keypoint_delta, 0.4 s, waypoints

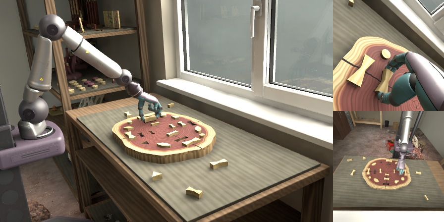R -112 510 1472, 0 100 -1, 90 0 43, 54, tips 14 12 124, 23 80 125, 6 81 125, -10 43 56, -22 42 51. Base. Camera 582, -2 31 95, 100 6 0

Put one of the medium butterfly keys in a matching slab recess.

R500512500513501506487501493t502523497i499488499m500489498r500499500l501500500 B500500500
